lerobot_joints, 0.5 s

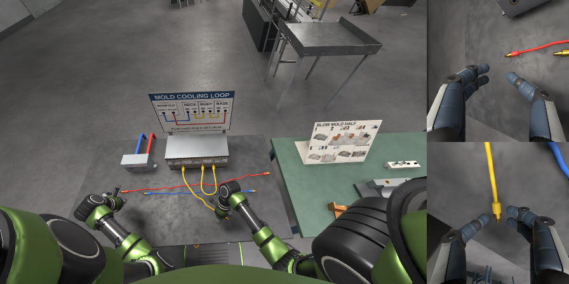R joints -28 -15 98 33 -103 68, 260 -69 49, -2 -9 -100, 81 -58 3, 30, tips 0 -24 145, 12 23 147, -12 22 147. L joints 52 -14 109 19 -93 17, 358 500 141, 47 47 -75, -11 -81 -58, 30, tips 0 24 145, 12 -23 147, -12 -23 147. Torso joints 822. Base. Camera 103 -3 977, 57 -3 -82, -6 -100 0
{"right_j1.pos": -28.4, "right_j2.pos": -15.0, "right_j3.pos": 98.1, "right_j4.pos": 32.7, "right_j5.pos": -103.3, "right_j6.pos": 67.9, "right_grip.pos": 23, "right_thumb_x.pos": 0.0, "right_thumb_y.pos": -23.9, "right_thumb_z.pos": 145.5, "right_index_x.pos": 11.5, "right_index_y.pos": 23.2, "right_index_z.pos": 146.9, "right_middle_x.pos": -11.5, "right_middle_y.pos": 22.4, "right_middle_z.pos": 146.7, "left_j1.pos": 52.2, "left_j2.pos": -13.6, "left_j3.pos": 109.4, "left_j4.pos": 19.4, "left_j5.pos": -92.6, "left_j6.pos": 16.9, "left_grip.pos": 23, "left_thumb_x.pos": 0.0, "left_thumb_y.pos": 23.9, "left_thumb_z.pos": 145.3, "left_index_x.pos": 11.5, "left_index_y.pos": -22.8, "left_index_z.pos": 146.8, "left_middle_x.pos": -11.5, "left_middle_y.pos": -22.8, "left_middle_z.pos": 146.8, "t1.pos": 822.5, "forward.pos": 0.0, "left.pos": 0.0, "turn_left.pos": 0.0}

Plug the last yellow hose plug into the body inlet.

{"right_j1.pos": -28.5, "right_j2.pos": -13.7, "right_j3.pos": 91.5, "right_j4.pos": 32.0, "right_j5.pos": -99.1, "right_j6.pos": 64.8, "right_grip.pos": 24, "right_thumb_x.pos": 0.0, "right_thumb_y.pos": -23.8, "right_thumb_z.pos": 145.5, "right_index_x.pos": 11.5, "right_index_y.pos": 22.9, "right_index_z.pos": 147.1, "right_middle_x.pos": -11.5, "right_middle_y.pos": 22.7, "right_middle_z.pos": 146.8, "left_j1.pos": 52.3, "left_j2.pos": -13.6, "left_j3.pos": 109.4, "left_j4.pos": 19.4, "left_j5.pos": -92.6, "left_j6.pos": 16.9, "left_grip.pos": 24, "left_thumb_x.pos": 0.0, "left_thumb_y.pos": 23.8, "left_thumb_z.pos": 145.0, "left_index_x.pos": 11.5, "left_index_y.pos": -23.2, "left_index_z.pos": 146.5, "left_middle_x.pos": -11.5, "left_middle_y.pos": -23.2, "left_middle_z.pos": 146.5, "t1.pos": 822.5, "forward.pos": 0.0, "left.pos": -0.1, "turn_left.pos": 0.0}
